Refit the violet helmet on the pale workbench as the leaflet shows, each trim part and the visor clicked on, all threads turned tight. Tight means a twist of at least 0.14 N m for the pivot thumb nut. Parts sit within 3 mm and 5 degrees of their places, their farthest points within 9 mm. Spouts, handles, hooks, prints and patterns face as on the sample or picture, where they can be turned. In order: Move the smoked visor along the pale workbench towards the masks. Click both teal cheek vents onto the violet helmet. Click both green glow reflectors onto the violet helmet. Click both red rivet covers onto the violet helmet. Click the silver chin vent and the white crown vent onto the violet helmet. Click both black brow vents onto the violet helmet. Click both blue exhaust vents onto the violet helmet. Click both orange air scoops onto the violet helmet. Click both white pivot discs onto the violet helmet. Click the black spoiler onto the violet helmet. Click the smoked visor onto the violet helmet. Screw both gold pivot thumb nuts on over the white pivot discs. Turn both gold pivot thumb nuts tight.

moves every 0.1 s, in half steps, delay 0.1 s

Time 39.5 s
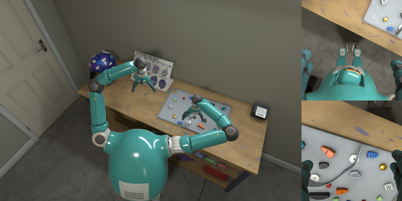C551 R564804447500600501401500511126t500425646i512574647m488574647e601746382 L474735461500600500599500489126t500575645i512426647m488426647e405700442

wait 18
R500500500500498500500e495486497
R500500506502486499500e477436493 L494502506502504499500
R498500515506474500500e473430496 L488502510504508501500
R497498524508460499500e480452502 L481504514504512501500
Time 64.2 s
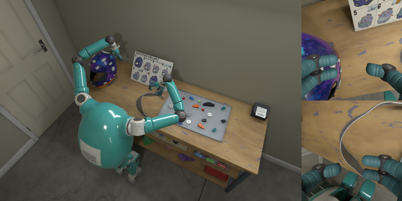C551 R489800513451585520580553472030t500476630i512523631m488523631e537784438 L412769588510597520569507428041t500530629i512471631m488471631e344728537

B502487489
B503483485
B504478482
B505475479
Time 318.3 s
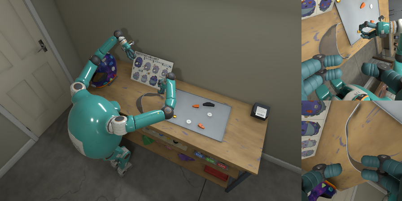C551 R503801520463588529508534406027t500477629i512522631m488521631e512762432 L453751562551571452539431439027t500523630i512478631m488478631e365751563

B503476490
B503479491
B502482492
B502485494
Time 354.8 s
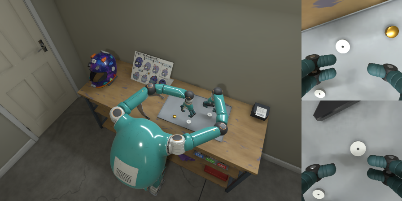C551 R611831483498600502587503450046t500468630i512531630m488531631e602781408 L560828469503600497433504574045t500532629i512470631m488469631e485768490

R510532497497500499500 L519546486
R504518499 L508524493
R500506500 L502508499502500499500
hold
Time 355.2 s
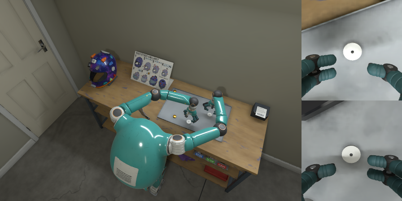C551 R613838482500600500587500451046t500468630i512531630m488531631e601784409 L565838465500600500433500575045t500532629i512470631m488469631e492773481

L500498500500500500500
hold
R498502501 L500502500
R498510501 L497516499
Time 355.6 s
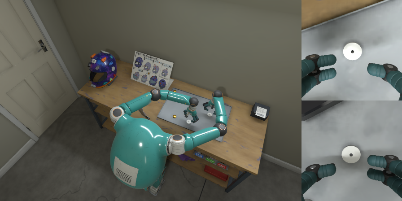C551 R613838482500600500587500451046t500468630i512531630m488531631e601784409 L565838465500600500433500575045t500532629i512470631m488469631e492773481

R498520501499502498500 L495530497
R498530501 L495538497
R498536501502502499500 L496538499499500498500
R500534500 L496534501
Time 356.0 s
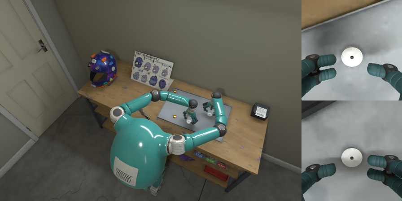C551 R613843482501600500587499450046t500468630i512531630m488531631e601786409 L564845465500600500433500575045t500532629i512470631m488469631e492776482

R500528500 L498526501
R498520501 L500520500
R498516501 L500516500
R500510500 L500510500
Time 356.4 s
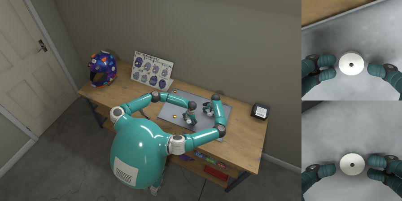C551 R613849482501600500586500450046t500468630i512531630m488531631e601789408 L564850465501600500433501575045t500532629i512470631m488469631e491780482

R500506500 L500506500
hold
L500502500
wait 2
Rt500503500i500495500m500495500 Lt500493500i500505500m500505500
hold
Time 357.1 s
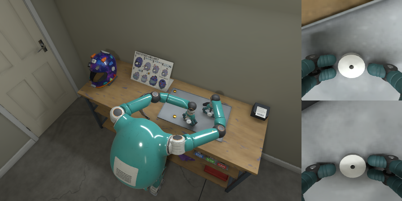C551 R613850482501600500586500450046t500468630i512531630m488531631e601789408 L564851465501600500433501575045t500532629i512470631m488469631e491781482

Rt500507500i500495500m500495500 Li500505500m500505500
Ri500495500m500495500 Lt500497500i500505500m500505500
Ri500495500m500495500 Lt500501500i500505500m500505500
Rt500502500i500495500m500495500 Lt500503500i500501500m500501500
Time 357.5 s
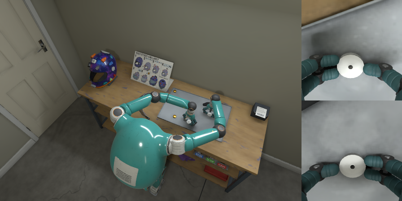C551 R613850482501600500586500450034t500474630i512525630m488525631e601789408 L564851465501600500433501575034t500525629i512475631m488474631e491781482

Rt500497500i500495500m500500499 Lt500497498i500503498m500503498
Rt500501498i500498499m500498498 Lt500490496i500506497m500506497
Rt500507496i500495497m500494497 Lt500486494i500510496m500510496
Rt500513494i500492496m500490496
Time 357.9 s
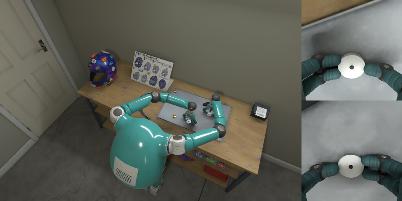C551 R613850482501600500586500450032t500473630i512521631m488523630e601789408 L564851465501600500433501575031t500525629i512477630m488477630e491781482

Rt500509496i500494497m500493498 Lt500486494i500512496m500511496
Rt500511496i500492497m500491498
Rm500491497
Li500512495
Rt500511495i500491496m500490496
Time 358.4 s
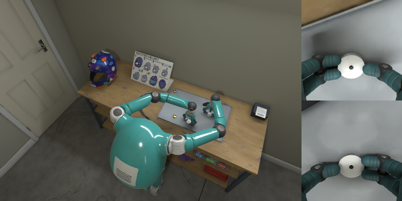C551 R613850482501600500586500450030t500474629i512522631m488522630e601789408 L564851465501600500433501575030t500525629i512477630m488477630e491780482

R498494501501504502500t500512495 L494490500
R496476501502508506500i500490496 L486470502498500501500
R486458502504516513500m500489496 L468448506494500500500
R472450505506528525500t500513494i500490495 L442434508489500499500
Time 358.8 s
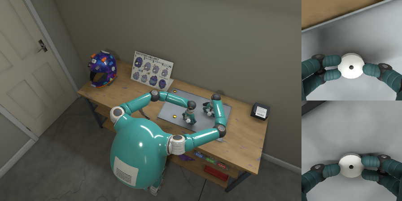C551 R612846482497600501584503446030t500474630i512522631m488522630e601789408 L561847465501600499433501575030t500525629i512477630m488477630e490779484

R463448508505538536500 L421428510487500498500
R460450506504542541500i500490495 L410428514483500499500
R460454506501544542500t500514493 L404428514481500500500
R460456506497542543500i500489495m500489495 L401430512481500500500
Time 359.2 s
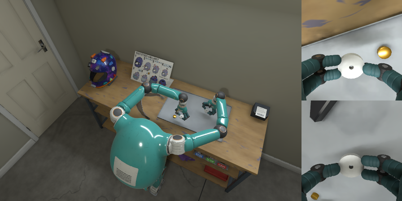C551 R603835484473596510561525425030t500474630i512521631m488522630e602787406 L544831467502599488433510574030t500525629i512477630m488477630e475771500

R460456506495540545500m500488495 L402432514481500500500
R462456506494538546500 L400432515481502500500
R464456505490536547500t500515493 L400434515482502502500
R466454505486536548500 L400434515482500502500
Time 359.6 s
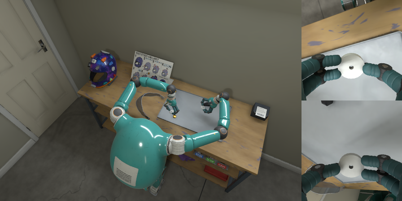C551 R595826485449584518530536412030t500474630i512521631m488522630e602788405 L525818470504597477434520572030t500525629i512477630m488477630e454767512

R468454504484534549500 L402434514481500500500
R470452503482530550500 L400434515481500500500
R471450503480528550500 L400434515479500500500
R473452502478524551500 L400434515479502500500
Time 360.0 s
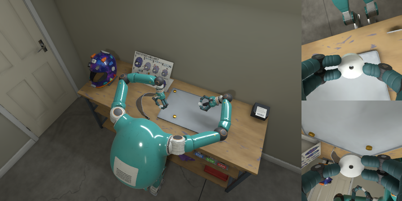C551 R587816487427564525493530405030t500474630i512521631m488522630e602790403 L504803473505593464434530569030t500525629i512477630m488477630e431763518

R477454501478520549500 L406436515482502502500
R482456502478516545500 L414440514484500501500
R485464500480512538500 L428450512485500500500
R489472499486508530500 L447462511489502499500
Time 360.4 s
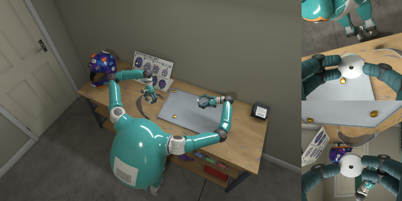C551 R581804487412536530469504405030t500474630i512521631m488522630e602793402 L481788476505587451434540564030t500525629i512477630m488477630e410760516

R494482500491506519500 L468478506494502500500
L488492502496500501500
L498498501
hold
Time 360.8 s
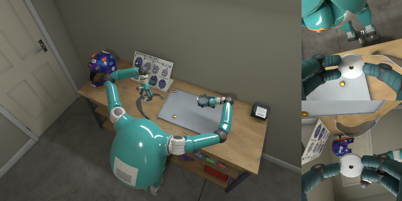C551 R580800487409527532465495406030t500474630i512521631m488522630e602795401 L475784477505585448435543562030t500525629i512477630m488477630e402759514

hold
L500500500
hold
L499498503
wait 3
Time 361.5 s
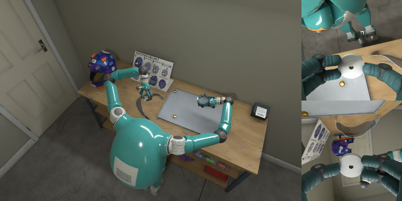C551 R580800487409527532465495406030t500474630i512521631m488522630e602795401 L475784477505585447434543562030t500525629i512477630m488477630e402759514

hold
B500502500
B500504500
B500506500
B500507500
B500509500
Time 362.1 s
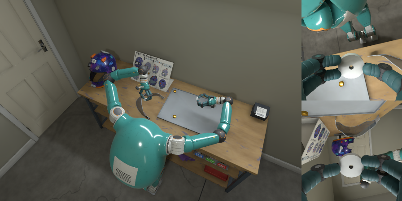C551 R579800488409527532465495406030t500474630i512521631m488522630e601795402 L474784478505585447435543562030t500525629i512477630m488477630e401759515

B500511500
B500513500
B500514500
B500516500
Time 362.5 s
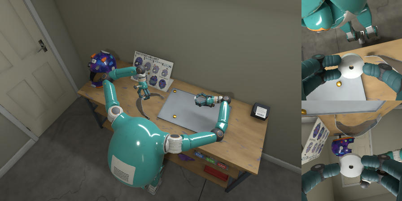C551 R575800490409527532465495406030t500474630i512521631m488522630e597795404 L470784480505585447435542563030t500525629i512477630m488477630e397759517

B500518500
L500500500 B500520500
B500521500
B499523500
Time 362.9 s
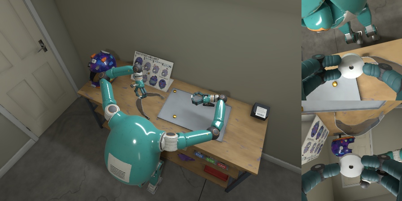C551 R568800494409527532465495406030t500474630i512521631m488522630e590795408 L463784484505585447435542563030t500525629i512477630m488477630e390759521

B499524500
B500525500
B500527500
B500529500
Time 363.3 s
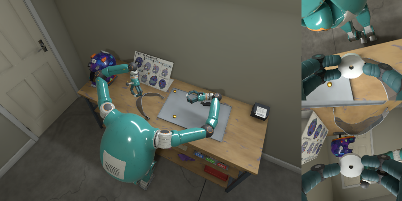C551 R559800499409527532465495406030t500474630i512521631m488522630e581795413 L454783489505585448435543563030t500525629i512477630m488477630e381759526

B500530500
B500531500
B500532500
B500533501
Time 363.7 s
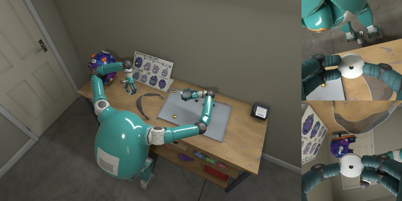C551 R547800505409527532465495406030t500474630i512521631m488522630e569795419 L442783495505585448435542563030t500525629i512477630m488477630e369759532

B499534501
Lt500486492m500510497 B499535500
B500536500
B500537500
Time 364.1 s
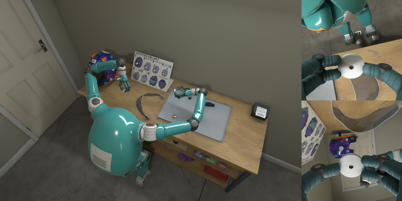C551 R534800513409527532466495406030t500474630i512521631m488522630e556795427 L429784502505585447434543562030t500525629i512477630m488477630e356759539

B500538500
B500538500
B500539500
B499539500
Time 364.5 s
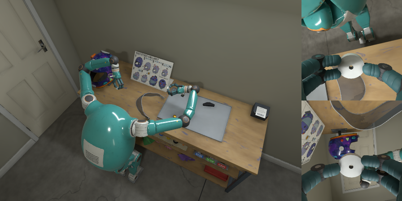C551 R519800521409527532466495406030t500474630i512521631m488522630e542795435 L415784511505585447434543562030t500524629i512477631m488477631e341759547

B499540500
B500540500
B500540500
B500541500
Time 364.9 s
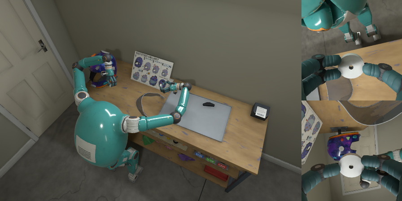C551 R504800529409527532466495406030t500474630i512521631m488522630e526795443 L399783519505585448434543562030t500524629i512477631m488477631e326759556

B500541500
B500541500
B499540500
B499540500
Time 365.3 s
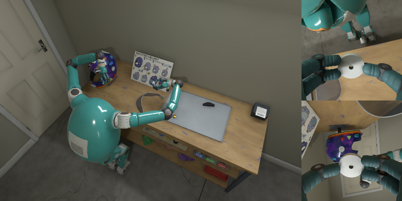C551 R490800537409527532466495406030t500474630i512521631m488522630e511795452 L385784527505585447434543562030t500524629i512477631m488477631e310759565

B500540501
B500540501
B500539500
B500538500
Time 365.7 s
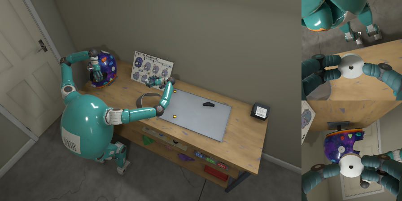C551 R473800546409527532466495406030t500474630i512521631m488522630e495795461 L368784536505585448434543562030t500524629i512477631m488477631e295759573

B500538500
B499537500
B499536500
B500536500
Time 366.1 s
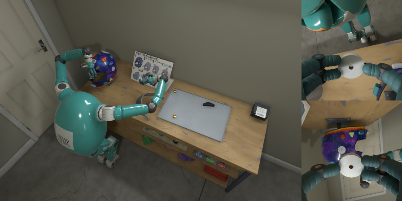C551 R458800554409527532466495406030t500474630i512521631m488522630e480795468 L353784544505585447434543562030t500524629i512477631m488477631e280759581

B500535500
B500534500
B500532500
B500531500
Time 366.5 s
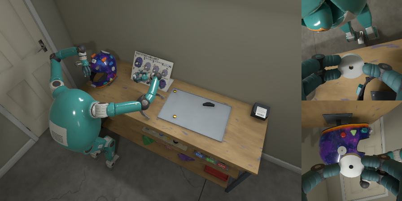C551 R446800561409527532466495406030t500474630i512521631m488522630e467795476 L341784551505585447434543562030t500524629i512477631m488477631e266759588

B500530500
B500529500
B499528500
B499527500
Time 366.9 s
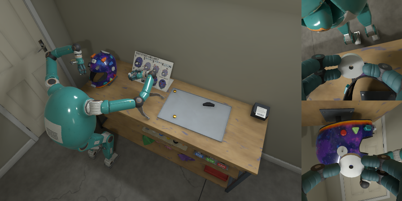C551 R433800568409528532466495406030t500474630i512521631m488522630e455795482 L328784558505585447434543562030t500524629i512477631m488477631e255759595

B500525500
B500523500
B500522500
B500520500
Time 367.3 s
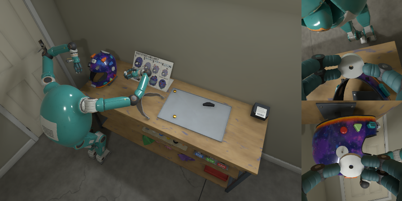C551 R423800574409528532466495406030t500474630i512521631m488522630e445795488 L318784563505585447434543562030t500524629i512477631m488477631e245759600

B500519500
B500517500
B500515500
B500513500
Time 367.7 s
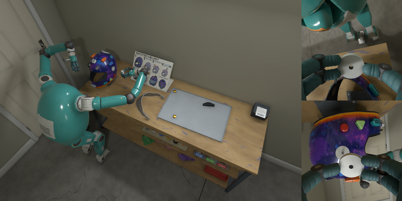C551 R416800578409528532466495406030t500474630i512521631m488522630e438795492 L311784567505585447434543562030t500524629i512477631m488477631e238759604

B500512500
B500510500
B500508501
B500506501
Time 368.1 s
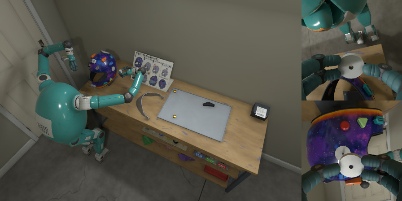C551 R411800580409528532466495406030t500474630i512521631m488522630e433795494 L306784570505585447434543562030t500524629i512477631m488477631e233759607

B500505500
hold
hold
hold
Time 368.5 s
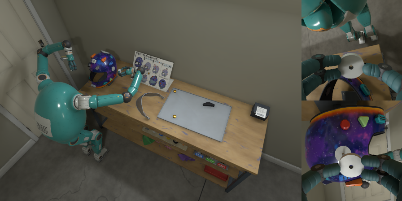C551 R409800581409528532466495406030t500474630i512521631m488522630e432795495 L304784571505585447434543562030t500524629i512477631m488477631e231759608

hold
hold
R499502503497502503500 L505510517495496491500
R497504503494504508500 L514522538490490480500
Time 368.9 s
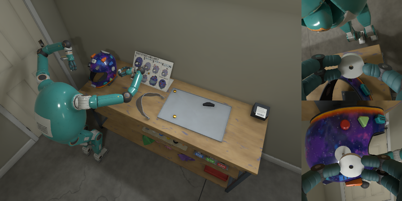C551 R409800581409527532466495406030t500474630i512521631m488522630e432795495 L304784571505585447434543562030t500524629i512477631m488477631e231759608

R495508504493508513500 L521534559482484468500
R495508506491510518500 L526540576479480459500
R495508506490510520500 L530542589477478455500
R495506506490510520500 L530540595475476453500
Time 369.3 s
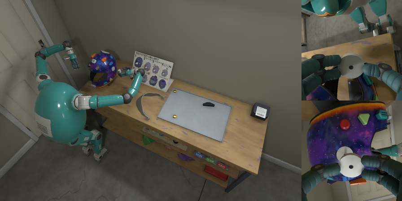C551 R409801582409523535462489408030t500474630i512521631m488522630e431797494 L308789580525576440439560551030t500524629i512477631m488477631e221767605

R497506503490512520500 L529536600474474452500
R499504503490512520500 L528532602476474451500
R497502503490512520500 L528528602479474452500
R494502506491512519500 L528526600479474454500
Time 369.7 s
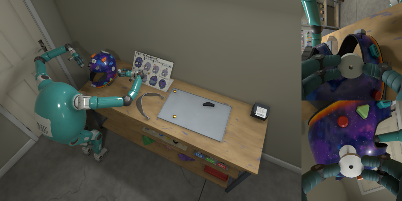C551 R408802583410510542457474414030t500474630i512521631m488522630e431801490 L317797605563545437461589524030t500524629i512477631m488477631e216780603

R488502510493510519500 L526524595480476456500
R483502512494508514500 L526520582484478461500
R483500512497504509500 L530514556487484471500
R486500509 L530510528492490482500
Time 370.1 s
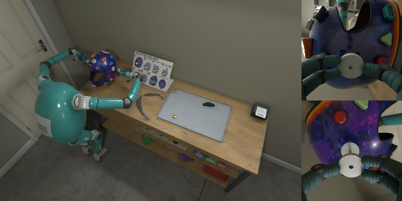C551 R405803586412501548455463419030t500474630i512521631m488522630e431805487 L323802626583512446489599506030t500524629i512477631m488477631e221796604

L520504510497494490500
hold
hold
hold
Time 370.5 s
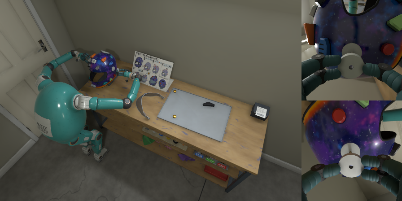C551 R403802587413500549455462419030t500474630i512521631m488522630e430806488 L327803630587502450498600501030t500524629i512477631m488477631e225801604

R489502506499502498500 L506502494500498500500
R480502510497504497500 L515502489500496500500
R478502511 L519502486500496500500
R482502510499502498500 L517502486500496500500
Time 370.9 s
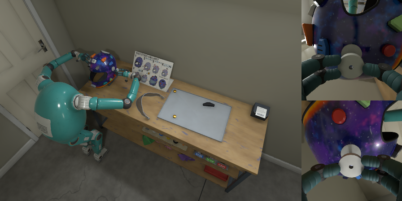C551 R401803588413501550454462420030t500474630i512521631m488522630e430806487 L329803628587502451498600502030t500524629i512477631m488477631e225801603

R484500509 L514502491
R488500508 L511500494
R491500505 L509500495
R495500504 L507500496
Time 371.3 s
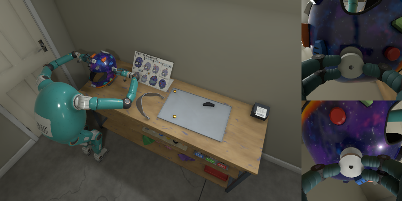C551 R398803590414502551453462421030t500474630i512521631m488522630e430806488 L332803626588502453498600502030t500524629i512477631m488477631e225802603

R497500503 L505500496
R497500503 L505500496
R494500502 L505500496
R494500502
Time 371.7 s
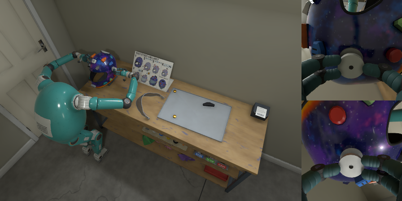C551 R397803591414502551453462421030t500474630i512521631m488522630e430806489 L333804625588502453498600502030t500524629i512477631m488477631e225802603

L502500499
L502500499
hold
hold
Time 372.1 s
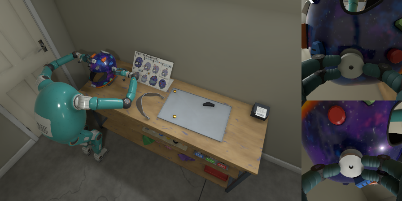C551 R396803591414502551453462421030t500474630i512521631m488522630e430807489 L334803625588502453498600502030t500524629i512477631m488477631e226802603

R496500501499502498500t500517491i500486493m500485493 L503500497t500484491i500515493m500513496
R492502502t500522487i500482490m500481490 L505500496499502498500t500479487i500519490m500517493
R490502503t500523486 L509500495t500478486m500518492
R491502505498500501500t500525485i500480489m500479489 L511498494t500477485i500521489m500519491
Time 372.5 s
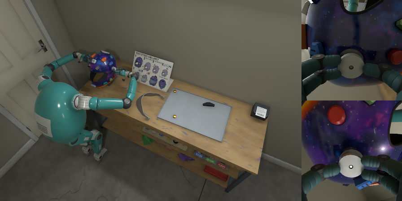C551 R395803591414503552451462421030t500474630i512521631m488522630e430806488 L334804625588502452499600501030t500524629i512477631m488477631e226802603

R489500506m500479490 L509500495
R489500506 L507500496
R491500505t500525484 L505500496m500519492
L505500496
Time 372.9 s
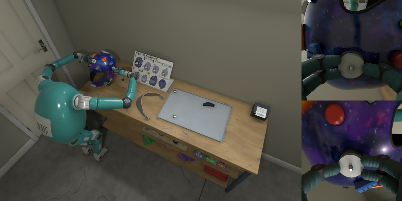C551 R393803593414503551452461422029t500474631i512520631m488521630e430807489 L336803624588502452499600501030t500524630i512477631m488477631e227803604

R494500502
L503498497
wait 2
R491498505 L507500496
R489498506 L512500492
R485498507 L516500491
